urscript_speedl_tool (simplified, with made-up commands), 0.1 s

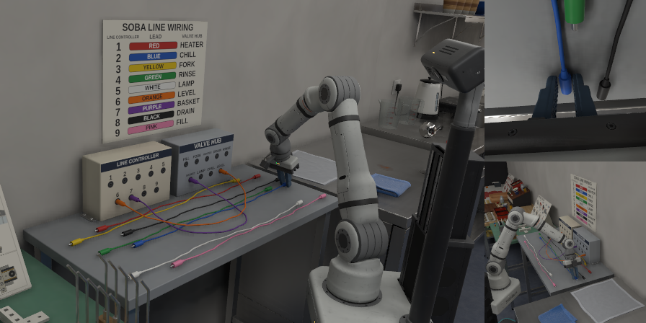R 218 666 1802, 25 91 32, -78 -1 63, 18. Base. Camera 681, 3 32 95, 100 -9 0

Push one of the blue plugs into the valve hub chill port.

speedl(in_tool([0.000, 0.000, 0.000, 0.00, 0.00, 0.00]), a=5)
rq_move(254)
set_base([0.000, 0.000, 0.00])
